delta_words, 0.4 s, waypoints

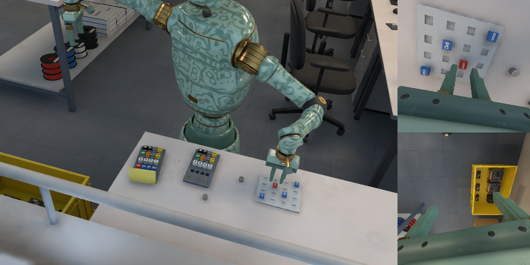R -474 763 1492, 0 100 0, -5 0 -100, 110. L 363 1023 957, -2 100 1, -96 -2 28, 27. Base. Camera 1817, 4 65 76, 100 -7 0

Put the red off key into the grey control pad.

R right 0 L right 1 down 28 near 3 tipaway 0 B500500500
